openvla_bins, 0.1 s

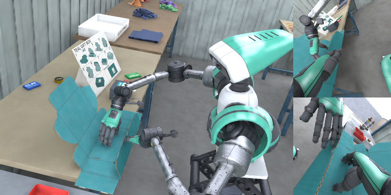R -158 188 1375, -13 86 49, -30 44 -85, 79, tips 15 1 125, 21 93 125, 5 95 126, -13 95 122, -28 95 107. L -19 249 1254, -9 86 51, 34 51 -79, 30, tips 55 -104 74, 27 -144 96, 4 -154 102, -19 -147 95, -40 -123 84. Base. Camera 1683, 12 -86 -50

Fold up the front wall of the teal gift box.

128 128 128 128 128 128 211 128 128 128 128 128 128 128 128 128 128 128 128 128 128 128 133 138 114 133 135 129 81 128 128 128 128 128 128 128 128 128 128 128 128 128 129 129 128 128 128
